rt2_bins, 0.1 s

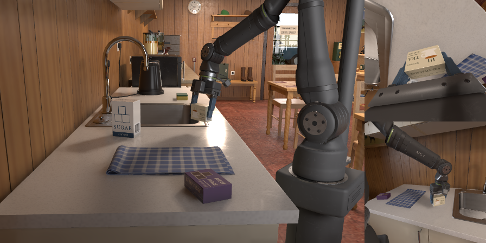R 66 -433 77, 26 -2 -97, 9 100 1, 77. Camera 1038 347 330, -72 -65 -23, -67 74 1

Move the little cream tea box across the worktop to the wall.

0 128 128 128 128 128 128 84
